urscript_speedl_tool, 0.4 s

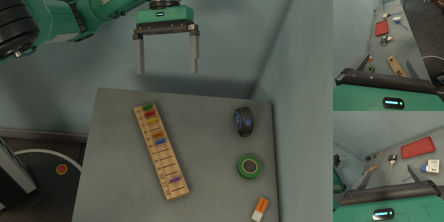R -256 589 -114, 80 51 30, 10 38 -92, 110. L 15 654 463, 4 55 -83, -90 38 21, 110. Camera 971, 2 87 48, 100 -2 0

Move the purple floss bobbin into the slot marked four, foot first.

speedl(in_tool([0.000, 0.000, 0.000, 0.00, 0.00, 0.00]), a=5) # right
rq_move(0) # right
speedl(in_tool([-0.008, 0.002, 0.021, 0.03, -0.01, -0.07]), a=5) # left
rq_move(19) # left
